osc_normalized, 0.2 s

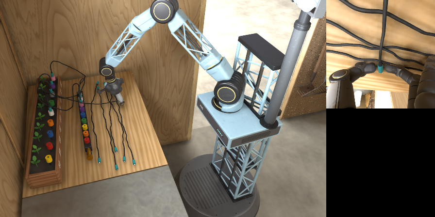R 550 -409 885, -19 -9 -98, 15 -99 6, 20, tips 0 -23 157, 30 123 159, 0 21 159, -30 125 157. Base. Camera 822 1015 2073, -28 -70 -66, -93 36 2

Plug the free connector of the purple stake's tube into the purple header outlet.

[0.000, 0.000, 0.000, 0.000, 0.000, 0.000, 0.83, 0.000, 0.016, -0.001, 0.000, 0.000, 0.000, 0.000, -0.002, -0.001, 0.000, 0.000, 0.000, 0.000, 0.000, 0.000]
